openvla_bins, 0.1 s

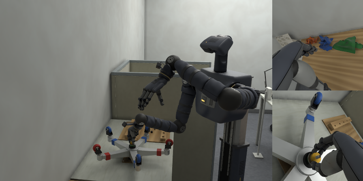R -27 342 1791, 0 97 26, -39 -24 89, 19, tips 14 29 124, 25 62 125, 6 66 125, -11 43 56, -22 42 51. L 72 68 1264, 0 97 26, 90 -11 42, 96, tips 15 12 123, 21 -106 124, 4 -106 125, -13 -107 122, -28 -104 102. Base. Camera 1672, 0 -97 -26

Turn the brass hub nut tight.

128 128 128 128 128 128 11 126 121 132 129 132 130 128 132 130 128 128 128 128 128 128 128 128 128 128 128 128 255 128 128 128 128 128 128 128 128 128 128 128 128 128 128 128 128 128 128
